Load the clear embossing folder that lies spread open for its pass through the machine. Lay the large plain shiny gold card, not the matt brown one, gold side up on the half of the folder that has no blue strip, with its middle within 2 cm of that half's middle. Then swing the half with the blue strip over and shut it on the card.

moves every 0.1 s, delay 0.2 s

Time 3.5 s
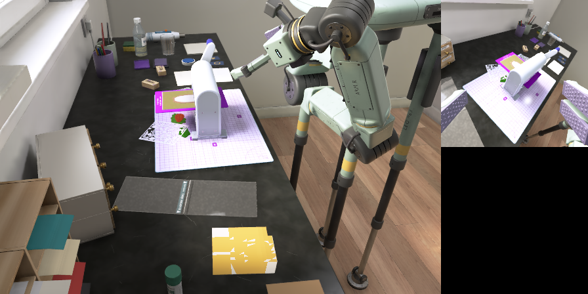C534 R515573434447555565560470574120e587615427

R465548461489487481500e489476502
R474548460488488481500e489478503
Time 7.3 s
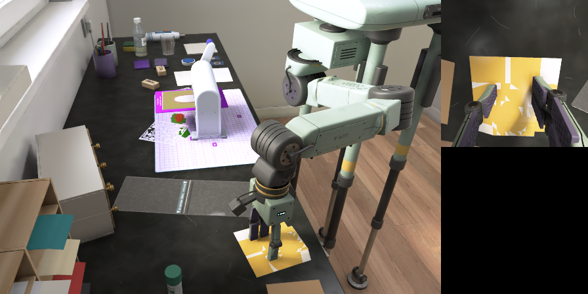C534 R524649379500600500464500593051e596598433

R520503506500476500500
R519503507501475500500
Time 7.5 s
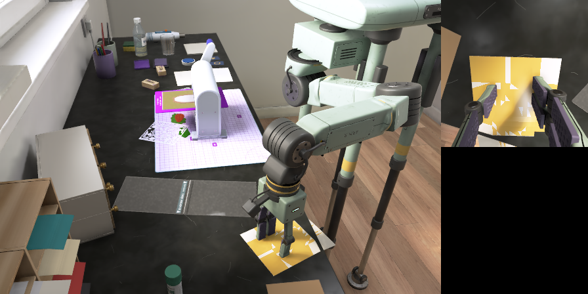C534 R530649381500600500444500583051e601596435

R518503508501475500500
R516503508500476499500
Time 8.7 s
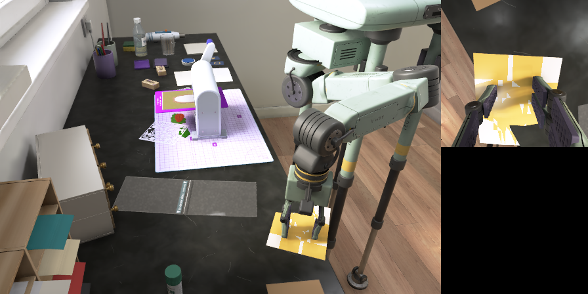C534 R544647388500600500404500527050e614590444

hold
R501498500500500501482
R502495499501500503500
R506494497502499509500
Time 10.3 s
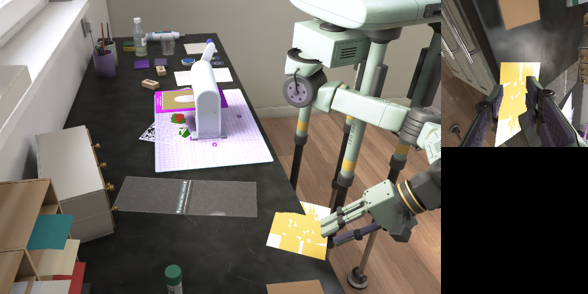C534 R559642380430571513431429517032e633628453

R505514506505499523500e486556511
R505515506505499524500e482554512
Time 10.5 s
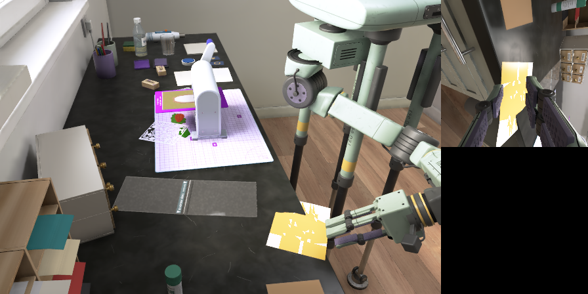C534 R561643379418556514445417513032e632643454

R504515506505498523500e480550513
R504513507505499520500e480542513
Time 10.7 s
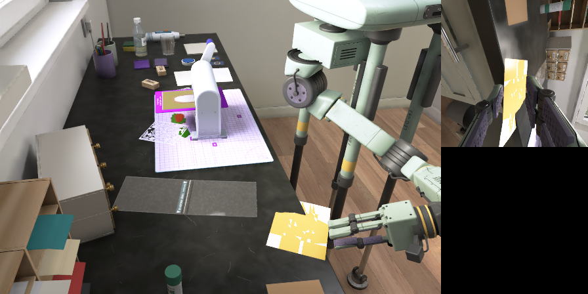C534 R563646381410541515460409509032e629655456

R502510508504499517500e483534512
R498507509503499512500e487526511
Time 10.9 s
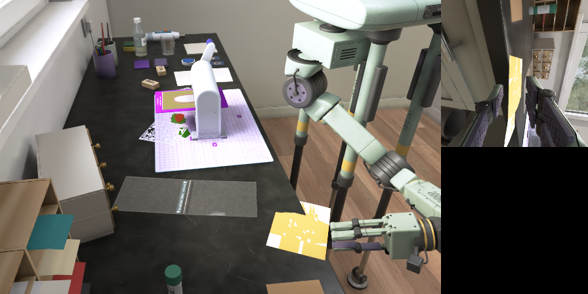C534 R564649382404524514477403505032e624666459

R494503510501500507500e490519510
R492500511e493513508
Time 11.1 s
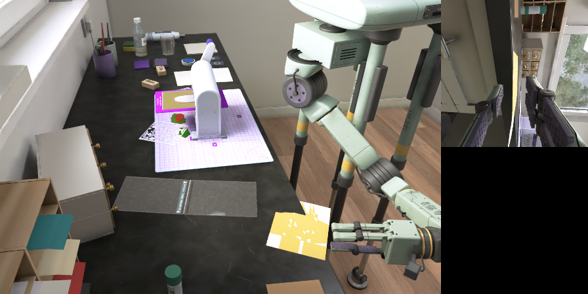C534 R565652384401506514494400501032e621674462

R492500511
R492500511
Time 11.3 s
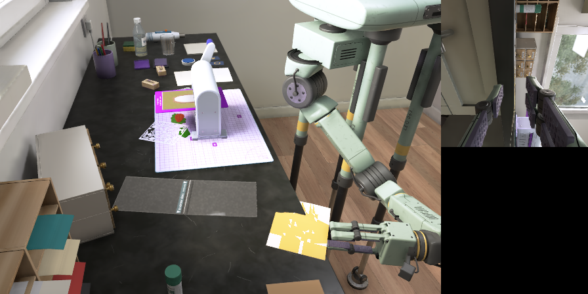C534 R563653386401500513500400500032e618678464

R492501510e493511506
R493501507
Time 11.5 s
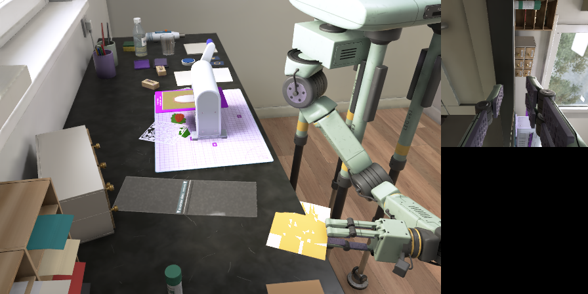C534 R562653388401500514500400500032e617680466

R495500505
hold
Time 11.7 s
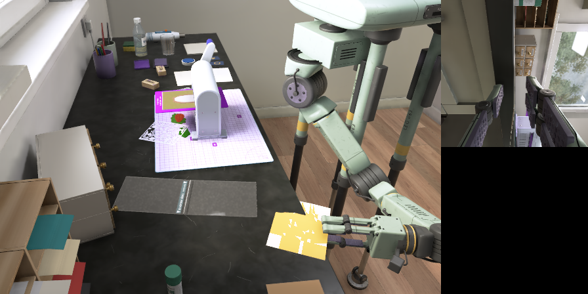C534 R560653391401500513500400500032e616683468

hold
hold
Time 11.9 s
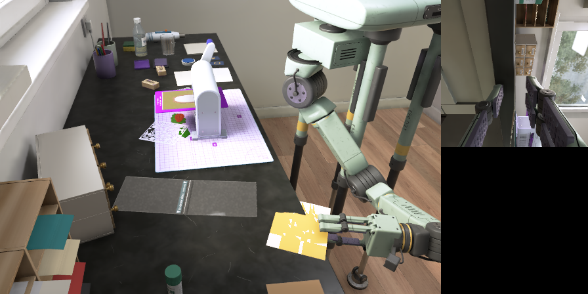C534 R559653392401500514500400500032e615684468

R500500500500500500468
hold
hold
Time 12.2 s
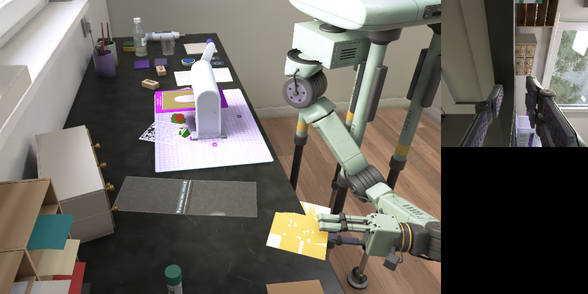C534 R559653392401500514500400500032e615684468

hold
hold
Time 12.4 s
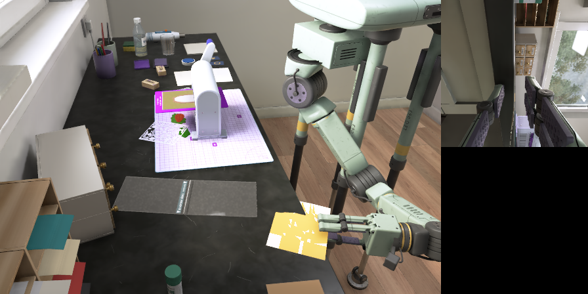C534 R559653392401500514500400500027e615684468

hold
hold
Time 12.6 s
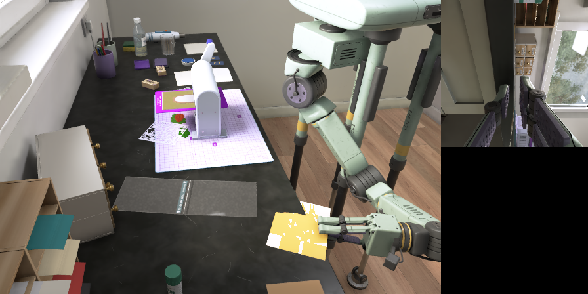C534 R559653392401500514500400500010e615684468

hold
hold
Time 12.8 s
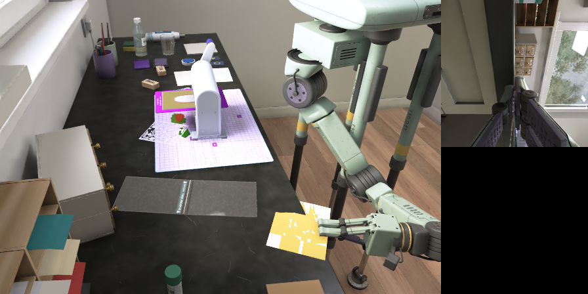C534 R559653392401500514500400500000e615684468

hold
hold
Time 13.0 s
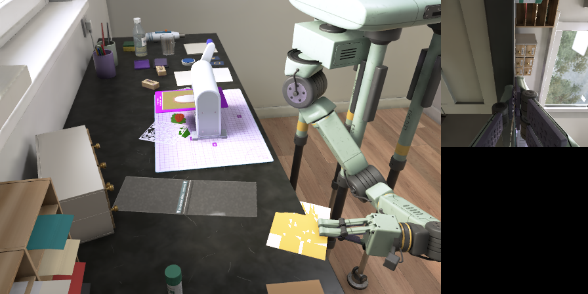C534 R559653392401500514500400500000e615684468

hold
hold
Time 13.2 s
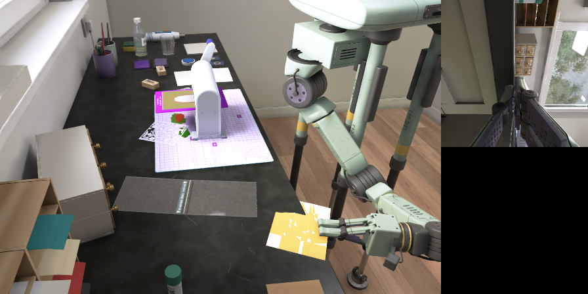C534 R559653392401500514500400500000e615684468

hold
R500499500
R501497500
R501491500
R500484500
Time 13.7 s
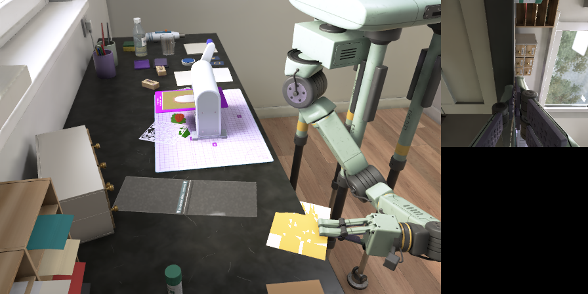C534 R559653392401500514500400500000e615684468

R498478501500501500500
R495476502499504499500
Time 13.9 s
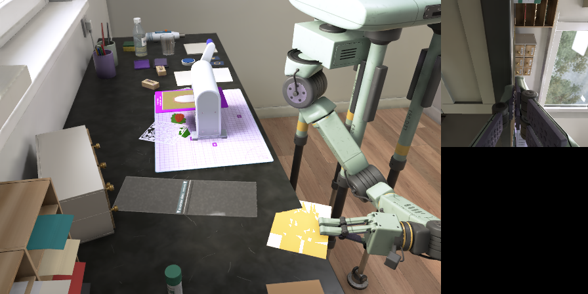C534 R559652392401500514500400500000e616683468

R490477503496508498500
R484481505494512496500
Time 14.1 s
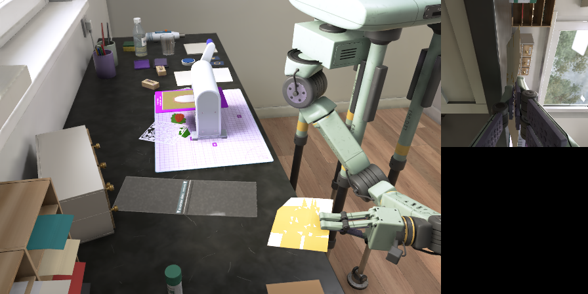C534 R559647392401500514500400500000e617681467

R479485507492516495500
R476487508491519494500
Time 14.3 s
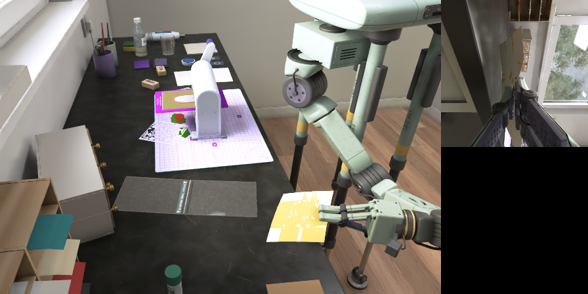C534 R557642393402503520498400503000e617677463

R476488509491519494500
R476488509491519494500e492465472
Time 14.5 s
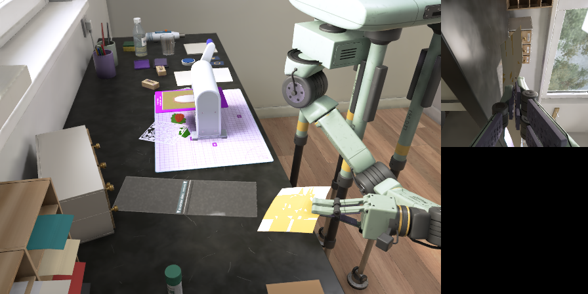C534 R552638394405508531495401509000e616672457

R477488508491519494500e495458473
R477488507491518494500e494454474
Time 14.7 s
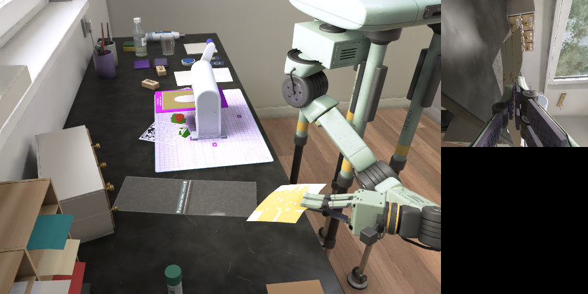C534 R547636396411515544492402517000e614666450

R476488508490518494500e490452475
R477488508490518494500e485451476
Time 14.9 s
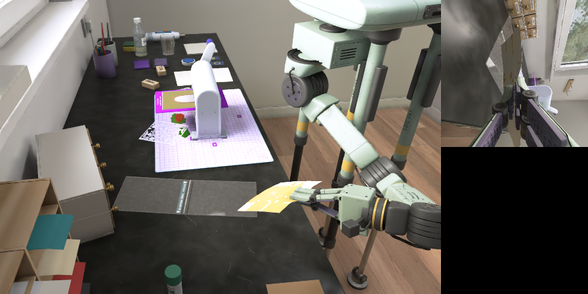C534 R542633398419522555491404525000e613657444

R476490508491518494500e480453478
R472492509491518494500e475455480
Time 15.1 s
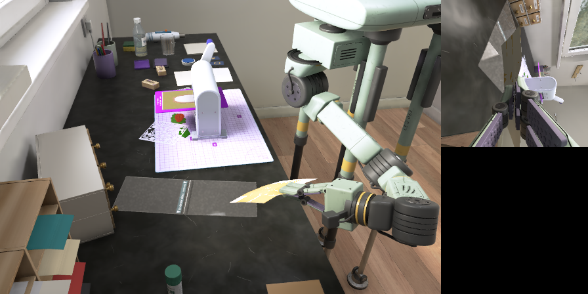C534 R538631399426527562491405531000e611646439

R469496510492517494500e473458484
R467499510492515494500
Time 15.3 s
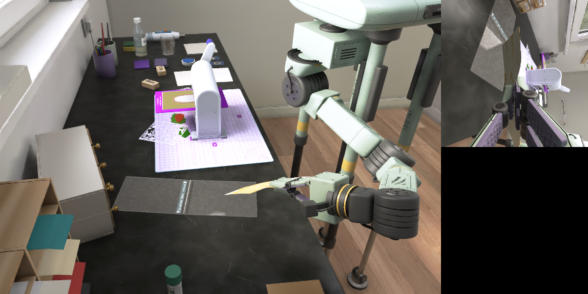C534 R533629401437535569491408539000e606636434

R466500510492515495500e469458490
R464501511493515495500e468449494
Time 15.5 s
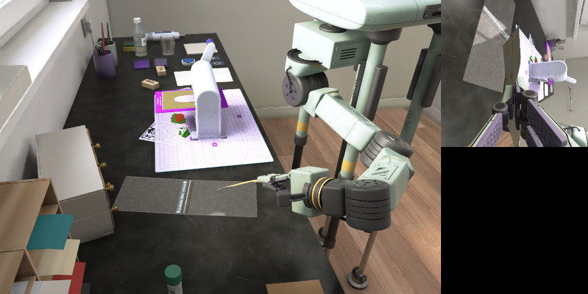C534 R525627403451544575493412547000e600627430

R466500510493515495500e462451497
R467501510492514496500e459457499
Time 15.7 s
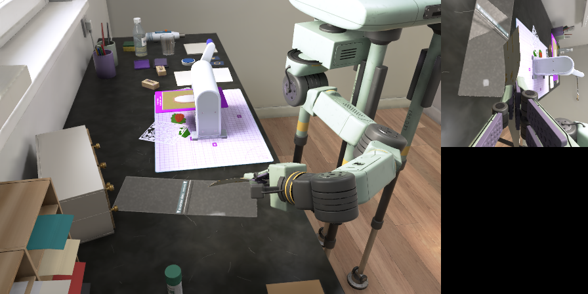C534 R520627405459549577495414551000e593619428

R472502508493511496500e463462503
R480500506495508497500e470471504
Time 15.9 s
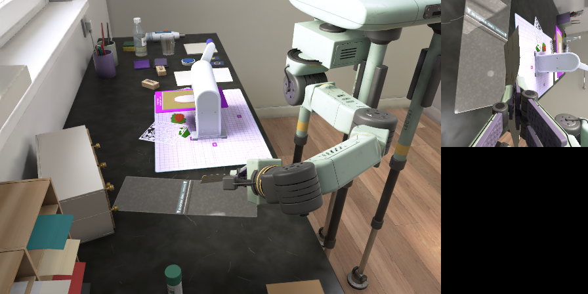C534 R510627408473555579499418557000e585608427

R490500503498505499500e482484503
R496500501499502500500e494494501
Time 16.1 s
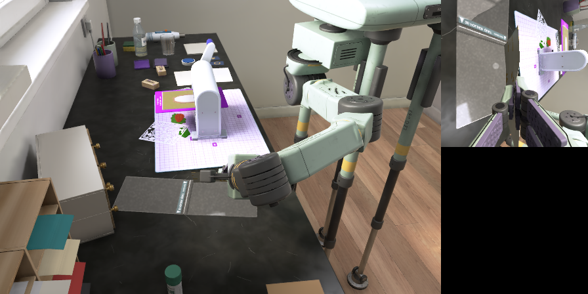C534 R504628410482560578502421561000e576600427

Re500499500
hold
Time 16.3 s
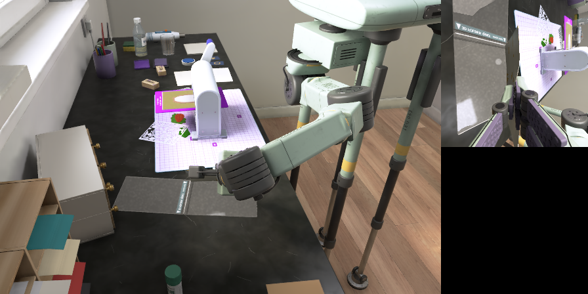C534 R501628410486562578504422563000e572596428

hold
R500503499
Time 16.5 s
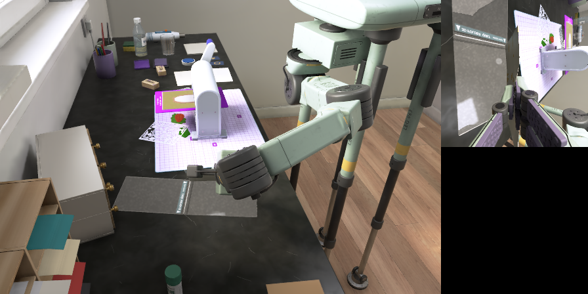C534 R501628410486562577504422563000e572596428

R500508498
R500514497
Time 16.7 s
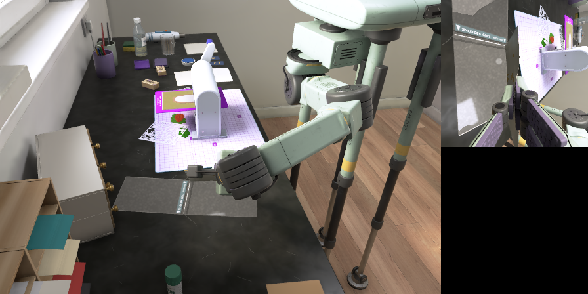C534 R501628410486562577504422563000e572596428

R500518495
R500521494
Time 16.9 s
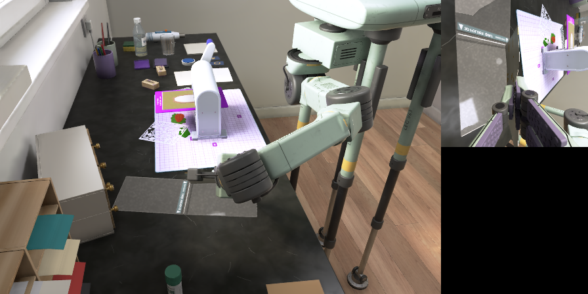C534 R501629410486562577504422563000e572597428

R499522495
R499520496
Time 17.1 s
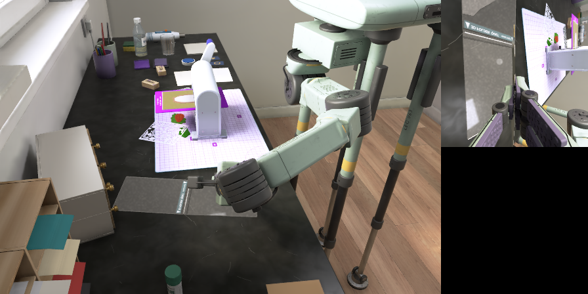C534 R501634409486562577504422563000e571599427

R500517496
R500514496
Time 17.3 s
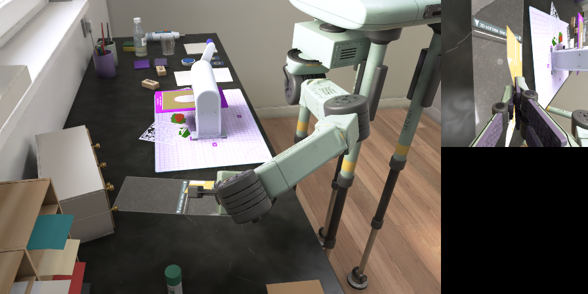C534 R501639408486562578504422563000e571601427

R500511497
R500508498
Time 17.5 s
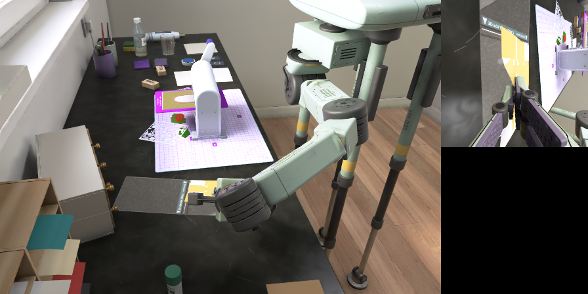C534 R501642407486562577504422563000e570604426

R500505499
R500502499
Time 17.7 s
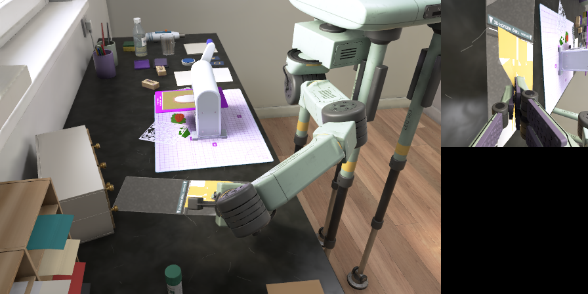C534 R501645406486562577504422563000e570605426

hold
hold
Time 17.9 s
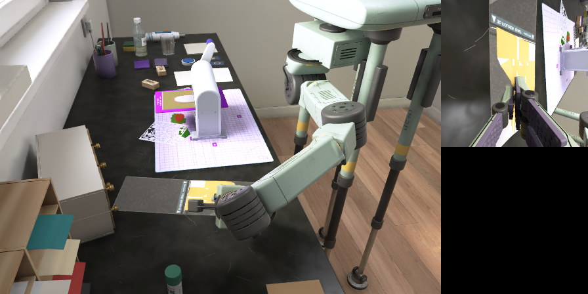C534 R501645406486562577504422563000e570606426

hold
R500500500500500500510
R500500500500500500508
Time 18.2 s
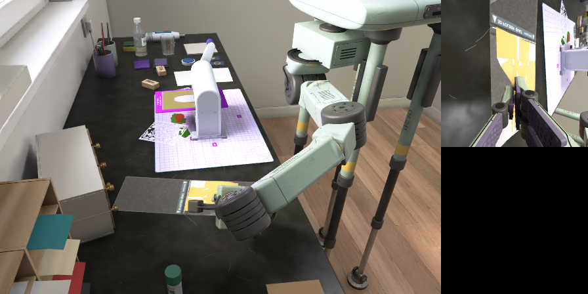C534 R501645406486562577504422563000e570606426

hold
hold
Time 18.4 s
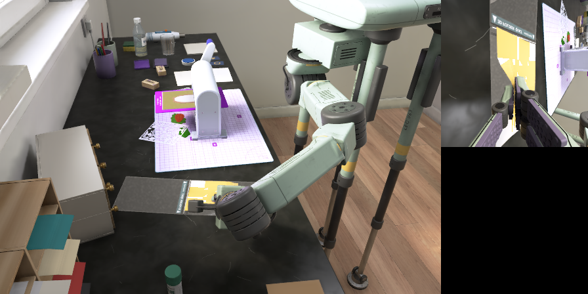C534 R501645406486562577504422563000e570606426

hold
hold
